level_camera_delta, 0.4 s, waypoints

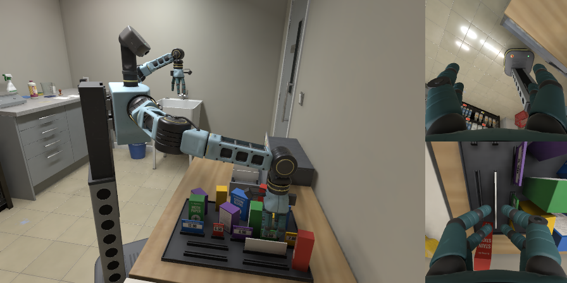R 196 473 565, 0 100 1, 13 -1 99, 14, tips 19 -15 131, 19 15 131, -19 15 131, -19 -15 131. L -212 210 1521, 0 100 0, 42 0 -91, 112, tips 19 66 131, 19 -66 131, -19 -66 131, -19 66 131. Base. Camera 1431, 1 34 94, 100 -4 0

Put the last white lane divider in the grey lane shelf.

R500541500499500500501i500500500m500500500r500500500 L500500500 B500500500
